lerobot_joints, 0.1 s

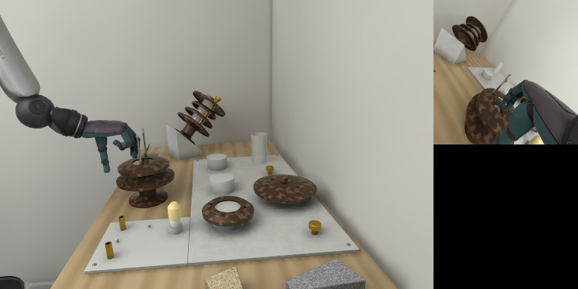R joints -71 36 -31 131 -12 -45 25, 394 343 959, 28 28 -92, 65 65 39, 62, tips 9 -18 120, 21 60 126, 4 60 126, -10 40 66, -22 39 60. Torso joints 725. Base. Camera 853 -296 1197, -29 91 -28, 95 29 -5
{"j1.pos": -71.0, "j2.pos": 35.9, "j3.pos": -30.9, "j4.pos": 130.6, "j5.pos": -12.2, "j6.pos": -44.6, "j7.pos": 24.5, "grip.pos": 65, "thumb_x.pos": 9.5, "thumb_y.pos": -17.5, "thumb_z.pos": 120.5, "index_x.pos": 20.9, "index_y.pos": 59.8, "index_z.pos": 125.6, "middle_x.pos": 4.0, "middle_y.pos": 59.8, "middle_z.pos": 125.5, "ring_x.pos": -9.9, "ring_y.pos": 40.3, "ring_z.pos": 66.4, "little_x.pos": -21.5, "little_y.pos": 39.2, "little_z.pos": 60.0, "t1.pos": 724.7, "forward.pos": 0.0, "left.pos": 0.0, "turn_left.pos": 0.0}

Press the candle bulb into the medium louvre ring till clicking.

{"j1.pos": -71.2, "j2.pos": 33.3, "j3.pos": -31.3, "j4.pos": 130.6, "j5.pos": -13.3, "j6.pos": -42.2, "j7.pos": 24.3, "grip.pos": 65, "thumb_x.pos": 9.4, "thumb_y.pos": -17.7, "thumb_z.pos": 120.7, "index_x.pos": 21.0, "index_y.pos": 59.8, "index_z.pos": 125.6, "middle_x.pos": 4.0, "middle_y.pos": 59.7, "middle_z.pos": 125.5, "ring_x.pos": -9.8, "ring_y.pos": 40.4, "ring_z.pos": 66.8, "little_x.pos": -21.3, "little_y.pos": 39.2, "little_z.pos": 60.1, "t1.pos": 724.6, "forward.pos": 0.0, "left.pos": 0.0, "turn_left.pos": 0.0}
